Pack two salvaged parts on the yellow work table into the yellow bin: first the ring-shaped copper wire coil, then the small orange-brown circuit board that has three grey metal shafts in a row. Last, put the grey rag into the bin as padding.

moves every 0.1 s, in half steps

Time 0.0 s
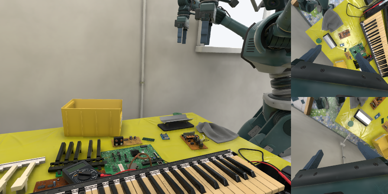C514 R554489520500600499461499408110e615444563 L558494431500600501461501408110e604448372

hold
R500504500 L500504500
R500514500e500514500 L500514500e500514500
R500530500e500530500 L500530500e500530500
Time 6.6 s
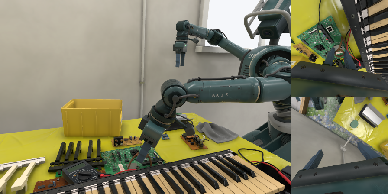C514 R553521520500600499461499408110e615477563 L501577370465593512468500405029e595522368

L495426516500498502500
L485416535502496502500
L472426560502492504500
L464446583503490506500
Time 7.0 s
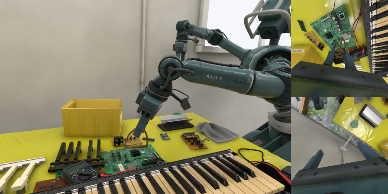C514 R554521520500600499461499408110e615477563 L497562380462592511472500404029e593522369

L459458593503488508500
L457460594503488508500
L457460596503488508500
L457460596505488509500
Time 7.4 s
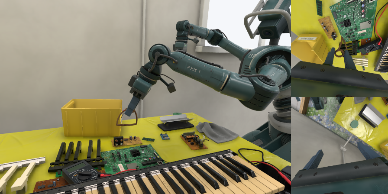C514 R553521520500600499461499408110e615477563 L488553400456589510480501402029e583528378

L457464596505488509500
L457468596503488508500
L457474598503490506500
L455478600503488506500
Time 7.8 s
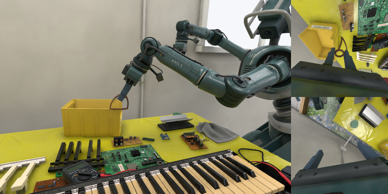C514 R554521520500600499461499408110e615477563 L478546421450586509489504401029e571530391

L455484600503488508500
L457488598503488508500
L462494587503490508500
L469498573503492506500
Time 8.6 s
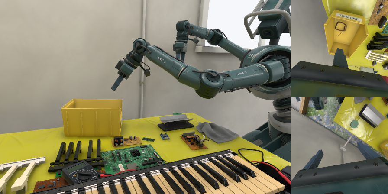C514 R554521520500600499461499408110e615477563 L467544447443582506498507400000e560529413

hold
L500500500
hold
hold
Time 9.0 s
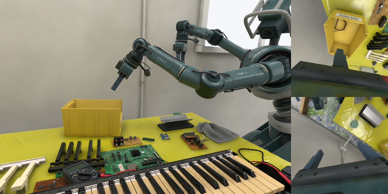C514 R554521520500600499461499408110e615477563 L467544447443582506498506400000e560529413

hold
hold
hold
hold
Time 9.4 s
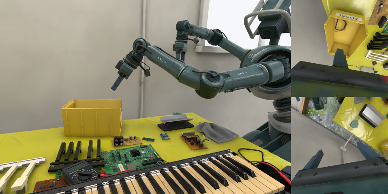C514 R554521520500600499461499408110e615477563 L467544447443582506498507400000e560529413

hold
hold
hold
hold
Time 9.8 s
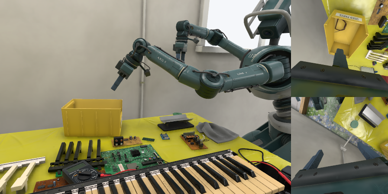C514 R554521520500600499461499408110e615477563 L467544447443582506498507400000e560529413

hold
hold
L513504495500492500540
L527508490500484498540
L543514486500474498540
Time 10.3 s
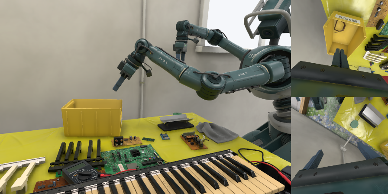C514 R554521520500600499461499408110e615477563 L470545446443582503504507400007e561531411

L554518483500466498540
L558520481500464498540
L558518479500464496540
L560520481500462496540
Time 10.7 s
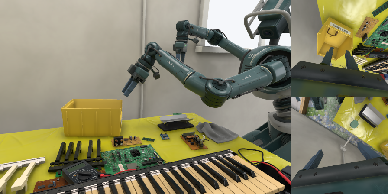C514 R554521520500600499461499408110e615477563 L482549442445583490528507404043e565536405

L560520481500462496540
L558518483500462496536
L556518483500462498500
L556518483498462498500e509510489
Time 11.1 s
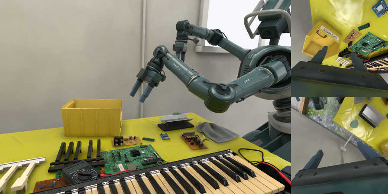C514 R554521520500600499461499408110e615477563 L494552439452584476554507416079e567539403

L558518483498462496500e507500487
L558516485500464496500e506490482
L555516487500464496500e505466470
L556516485500464498500e503442462
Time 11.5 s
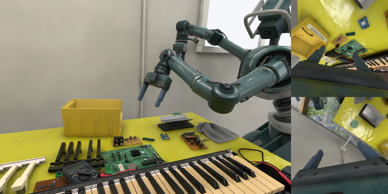C514 R554521520500600499461499408110e615477563 L507556435462585464575505434088e568537398

L556514485500462498500e503436466
L558516485502462496500e505442472
L558516485502462496500e506446476
L558518485500462498500e506454482
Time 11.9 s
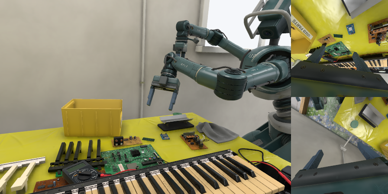C514 R554521520500600499461499408110e615477563 L519560432475586456590504457088e570524392

L558518485500462498500e508460483
L559518487500464498500e507470487
L559518487500464496500e507478489
L561518488500462496500
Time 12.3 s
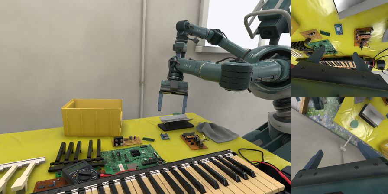C514 R554521520500600499461499408110e614477563 L532564429489586451598503483088e571517389

L561518488502462498500
L563518488502464498500
L561522488500466498500
L553534489500470498500
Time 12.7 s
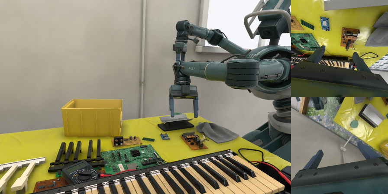C514 R554521520500600499461499408110e615477563 L546568426504587450599501510088e574516385

L543544492500476498500
L525542494500486498500
L510532499
L502518500500498500500
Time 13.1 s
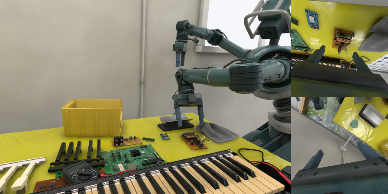C514 R554521520500600499461499408110e615477563 L552576425511587451598500522088e576518383

hold
hold
hold
L500518502e500516502
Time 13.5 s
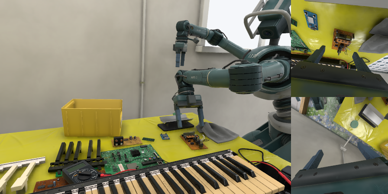C514 R554521520500600499461499408110e615477563 L552577425511587451598500522088e575519383

L502536504e499538506
L504546504e502542504
L502546504e502536504
L500536502e502526504
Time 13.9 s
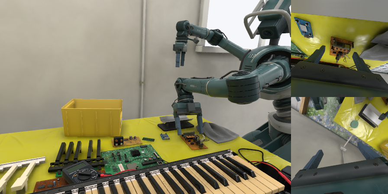C514 R554521520500600499461499408110e615477563 L552587426511587451598500522088e576526384

L500526502
L500520500
L500518500
hold
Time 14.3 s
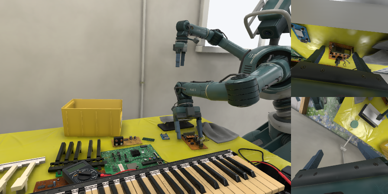C514 R554521520500600499461499408110e615477563 L552590426511587451598500522088e576529385

hold
L500506500502500500460
L500506500502500500460
L500506500500500502460
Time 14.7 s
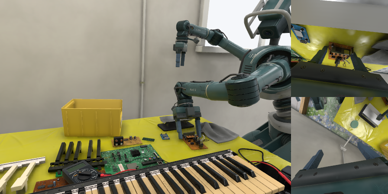C514 R554521520500600499461499408110e614477563 L552590426511587452598499522070e576529385

L500506498500500502460
L500506498500500500490
L500506498500500500490
L500506498500500502490
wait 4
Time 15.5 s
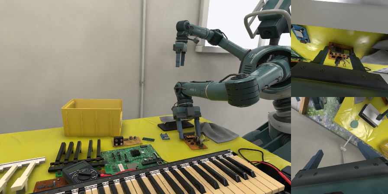C514 R554521520500600499461499408110e614477563 L552590426511587452598500522068e576529385

L500482498
L498458498
L484430501498506502500
L465416505498516502500
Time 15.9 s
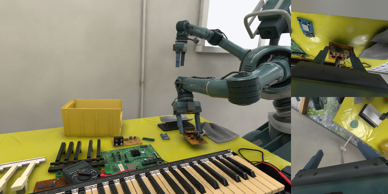C514 R554521520500600499461499408110e615477563 L551582426509587451598501520068e576527384

L443430509498526502500
L427450509496532504500
L419466509493536505500
L419472509495536508500
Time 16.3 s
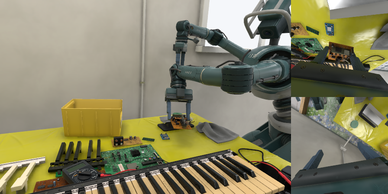C514 R553521520500600499461499408110e615477563 L536570428496586448600504498068e571520389

L421472511495536508500
L421472511495536506500e486480517
L421474511495536506500
L420472513495536508500
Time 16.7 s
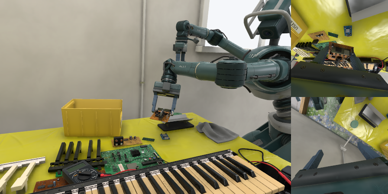C514 R554521520500600499461499408110e615477563 L519565430478583449596507471068e568516393

L422474513495538506500
L422472513497538506500
L420474513497536506500
L420474515495536508500
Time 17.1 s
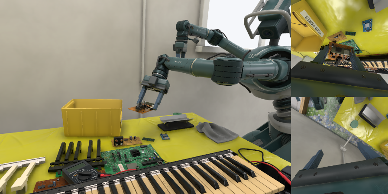C514 R554521520500600499461499408110e615477563 L502559433462581455584510446068e566515396

L420476515495536508500
L418478515497536506500e493486515
L418482515497538506500
L418484517495538508500
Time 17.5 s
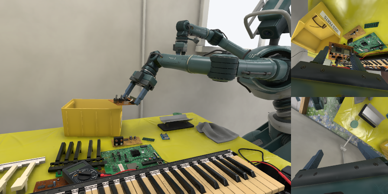C514 R554521520500600499461499408110e615477563 L485554436447577465566511426068e564512400

L418488517495536508500
L418490517497536506500
L418492519497538506500
L418494519497538506500
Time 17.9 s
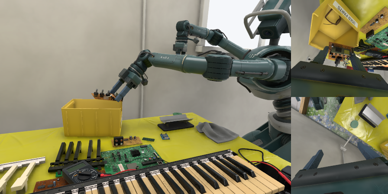C514 R554521520500600499461499408110e615477563 L467551439436574478543511410068e562513405

L418498519497536506500
L422502517497534506500
L432502516497530506500
L444502515497526506500
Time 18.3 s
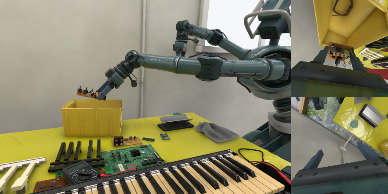C514 R553521520500600499461499408110e615477563 L450551442430571493519509402068e558515416

L461502512500520504500
L475504508500512502500
L488502503
L496502502500502500500
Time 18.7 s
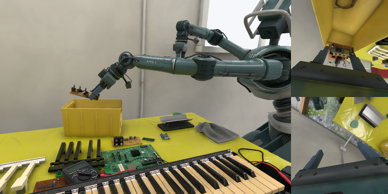C514 R553521520500600499461499408110e615477563 L444551444428569499509508401068e556515425

hold
hold
L500518502
L500540500
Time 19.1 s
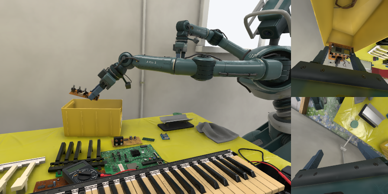C514 R554521520500600499461499408110e615477563 L444552444428569500509509401068e556516425

L500562500
L500574500
L500578500e501530512
L500572500
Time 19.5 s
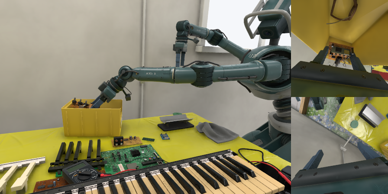C514 R553521520500600499461499408110e615477563 L444567444428569500509509401068e557523427

L500558500
L500546502
L500534500
L500526500
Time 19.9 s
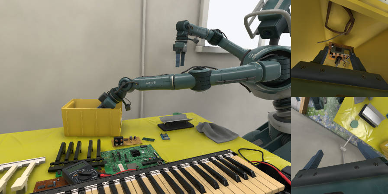C514 R553521520500600499461499408110e615477563 L444577444428569500509509401068e557528431

L500524498
L500520500
L502512500
hold
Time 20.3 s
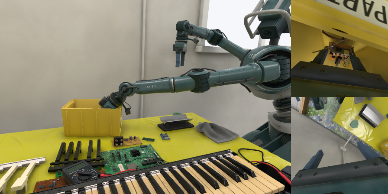C514 R553521520500600499461499408110e615477563 L444581444428569500509509401068e557530434

L500500500
hold
hold
hold
hold
